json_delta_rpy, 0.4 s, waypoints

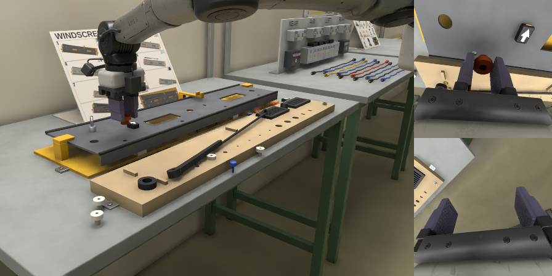R 566 -256 319, 0 0 -100, 0 -100 0, 94. L 311 724 83, 0 -1 -100, 49 -87 1, 29. Base. Camera -566 878 344, 87 -36 -34, -38 -93 2

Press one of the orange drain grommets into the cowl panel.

{"left": {"position": {"x": -2.2, "y": 71.0, "z": -5.4}, "rotation": {"roll": 0.4, "pitch": 0.0, "yaw": 0.0}, "grip": 0.00}, "base": {"forward": -0.1, "left": 0.2, "turn_left": 0.0}}
